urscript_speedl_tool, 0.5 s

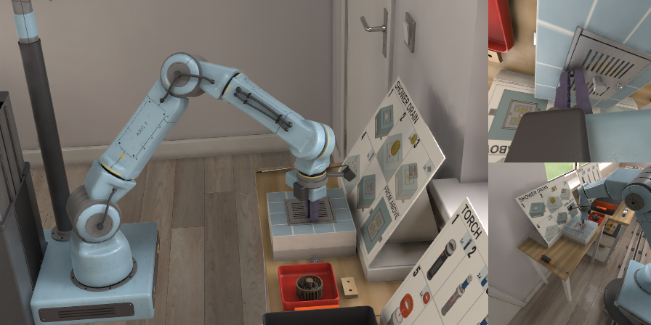R 105 989 1496, 0 100 0, -55 0 84, 7. Base. Camera 1078, -3 49 87, 100 5 0

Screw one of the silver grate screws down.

speedl(in_tool([0.008, 0.004, 0.000, 0.00, 0.00, 2.14]), a=5)
rq_move(255)
set_base([0.000, 0.000, 0.000])
